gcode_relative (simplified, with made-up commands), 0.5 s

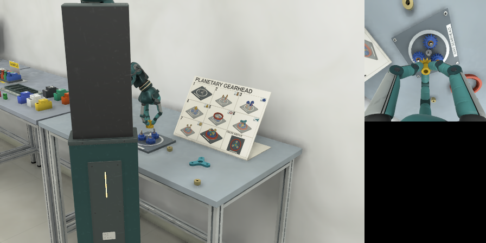R 280 -193 99, 1 -1 -100, 26 97 -1, 13, tips 0 -14 152, 14 8 152, -13 8 152. Base. Camera -1507 -63 745, 93 -14 -34, -15 -99 1

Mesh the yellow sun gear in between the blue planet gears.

G91 G1 X-9.5 Y6.8 Z-18.4 A0.2 B0.3 C0.6 S0.1
